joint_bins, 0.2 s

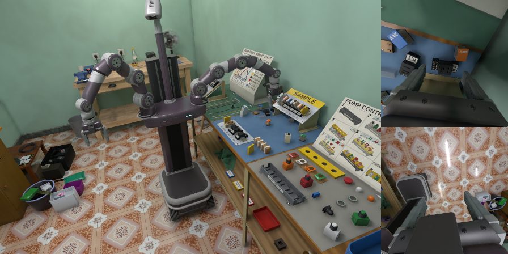R joints 60 10 22 103 0 45 -60, 240 -496 141, 0 0 -100, 0 -100 0, 94. L joints 80 53 10 59 7 52 -80, 176 733 56, 11 9 -99, -8 99 8, 86. Torso joints 636. Base. Camera 1386 -256 776, -83 22 -51, 31 94 -10

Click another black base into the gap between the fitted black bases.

128 128 128 128 128 128 128 255 127 136 127 123 125 128 130 234 128 128 128 128
